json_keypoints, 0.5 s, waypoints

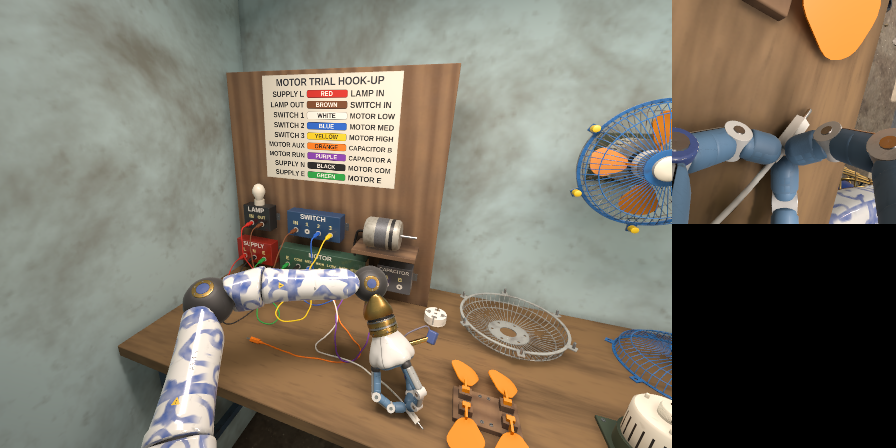R 395 -229 17, -34 -46 -82, -94 18 29, 5, tips 0 -11 132, 8 5 131, -9 6 132. Base. Camera -62 -250 547, 88 35 -33, 37 -93 2
{"arm": {"points": [435.3, -174.5, 115.4, 406.8, -231.5, 13.0, 383.2, -227.0, 20.1], "thumb": [0.0, -11.0, 131.6], "index": [8.4, 4.9, 131.4], "middle": [-9.1, 5.8, 131.8]}, "base": [0.0, 0.0, 0.000]}

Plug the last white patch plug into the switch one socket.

{"arm": {"points": [435.5, -174.0, 142.6, 404.6, -230.6, 40.9, 385.8, -227.0, 46.6], "thumb": [0.0, -8.8, 130.3], "index": [6.3, 3.8, 129.9], "middle": [-5.9, 3.3, 129.5]}}
